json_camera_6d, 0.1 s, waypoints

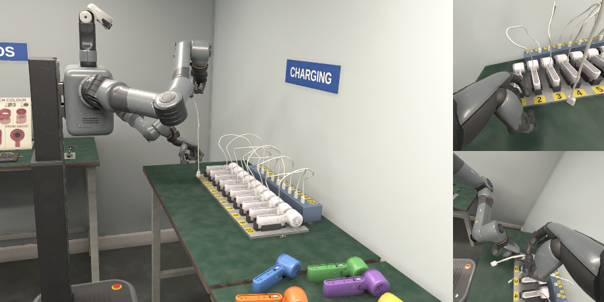R -144 -217 1710, -22 95 22, 11 -20 97, 0, tips 18 38 108, 24 50 109, 6 45 64, -14 43 56. L -153 60 1872, 17 98 -11, -84 8 -54, 15, tips 17 -24 108, 26 -69 109, 6 -44 75, -13 -40 66. Base. Camera 627, 5 -97 -25
{"right": {"position": [-0.144, -0.217, 1.710], "rotation": [-0.969, -0.241, 0.058, 0.108, -0.199, 0.974], "gripper": 0.000, "thumb": [0.018, 0.038, 0.108], "index": [0.024, 0.050, 0.109], "middle": [0.006, 0.045, 0.064], "ring": [-0.014, 0.043, 0.056]}, "left": {"position": [-0.153, 0.060, 1.872], "rotation": [0.519, -0.187, -0.834, -0.838, 0.084, -0.540], "gripper": 0.015, "thumb": [0.017, -0.024, 0.108], "index": [0.026, -0.069, 0.109], "middle": [0.006, -0.044, 0.075], "ring": [-0.013, -0.040, 0.066]}, "base": [0.000, 0.000, 0.000]}

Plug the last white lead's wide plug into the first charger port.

{"right": {"position": [-0.144, -0.217, 1.711], "rotation": [-0.969, -0.241, 0.058, 0.108, -0.199, 0.974], "gripper": 0.000, "thumb": [0.020, 0.055, 0.098], "index": [0.023, 0.035, 0.098], "middle": [0.006, 0.045, 0.064], "ring": [-0.013, 0.042, 0.058]}, "left": {"position": [-0.153, 0.059, 1.872], "rotation": [0.513, -0.191, -0.837, -0.841, 0.083, -0.535], "gripper": 0.015, "thumb": [0.017, -0.024, 0.108], "index": [0.026, -0.069, 0.108], "middle": [0.006, -0.044, 0.075], "ring": [-0.013, -0.040, 0.067]}, "base": [0.000, 0.000, 0.000]}
